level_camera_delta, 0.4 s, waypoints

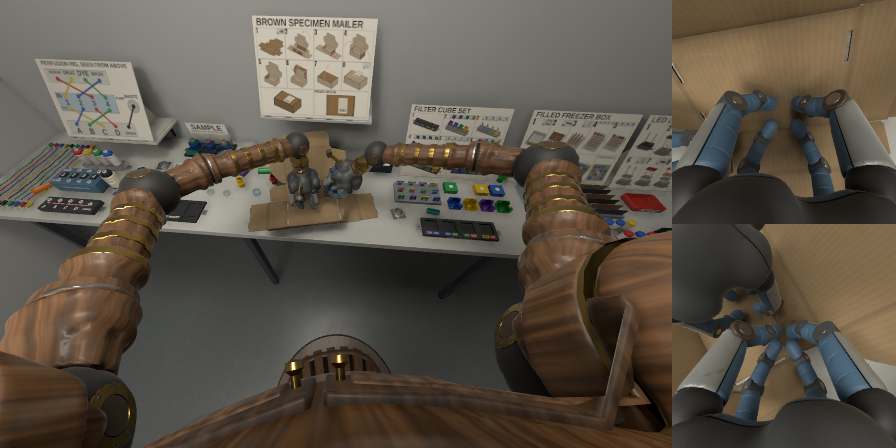R -25 701 663, -56 80 22, 78 42 46, 15, tips 0 -17 179, 17 0 179, 0 17 179, -18 0 179. L -125 743 621, 1 100 -2, -71 -1 -71, 36, tips 0 28 179, 28 0 179, 0 -28 178, -26 1 178. Base. Head -8 56. Camera 763, 0 83 56, 100 0 0

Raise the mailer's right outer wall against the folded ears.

R565476468500507498508t500497500i505500500m500504500r496500500 L498514496497500501504t500502501i500500500m500497503r491498504
